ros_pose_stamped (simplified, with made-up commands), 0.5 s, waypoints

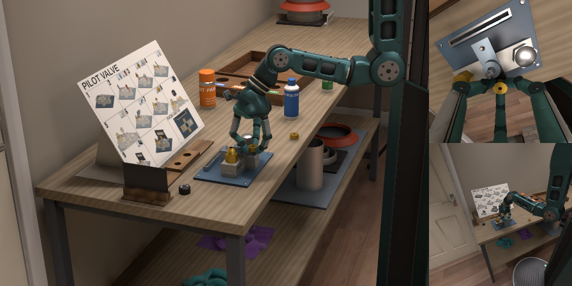R 362 -96 918, 0 0 -100, -99 13 0, 20, tips 0 -19 152, 16 9 152, -16 9 152. Base. Camera 1010 1365 1636, -32 -86 -40, -93 36 -3
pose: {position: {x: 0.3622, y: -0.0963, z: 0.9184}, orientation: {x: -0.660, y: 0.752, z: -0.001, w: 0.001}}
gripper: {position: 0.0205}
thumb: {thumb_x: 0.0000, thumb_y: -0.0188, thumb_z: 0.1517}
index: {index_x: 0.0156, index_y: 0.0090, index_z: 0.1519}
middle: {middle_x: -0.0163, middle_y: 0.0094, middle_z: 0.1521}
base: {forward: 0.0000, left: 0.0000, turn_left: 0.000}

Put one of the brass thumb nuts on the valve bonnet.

pose: {position: {x: 0.3629, y: -0.0960, z: 0.9186}, orientation: {x: -0.702, y: 0.712, z: -0.001, w: 0.000}}
gripper: {position: 0.0303}
thumb: {thumb_x: 0.0000, thumb_y: -0.0230, thumb_z: 0.1518}
index: {index_x: 0.0200, index_y: 0.0118, index_z: 0.1522}
middle: {middle_x: -0.0198, middle_y: 0.0115, middle_z: 0.1523}
